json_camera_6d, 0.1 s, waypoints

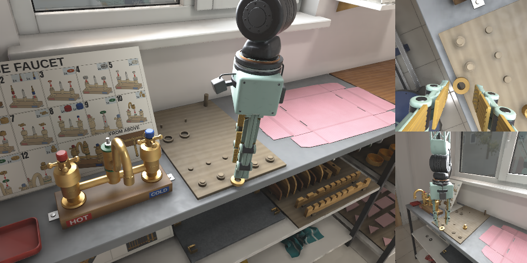R 104 72 701, -5 83 56, 2 -56 83, 44. Camera 1303, 5 -83 -56
{"arm": {"position": [0.104, 0.072, 0.701], "rotation": [-0.999, -0.053, -0.012, 0.020, -0.561, 0.828], "gripper": 0.044}}

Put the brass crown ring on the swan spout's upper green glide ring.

{"arm": {"position": [0.104, 0.086, 0.710], "rotation": [-0.998, -0.053, -0.015, 0.018, -0.562, 0.827], "gripper": 0.044}}
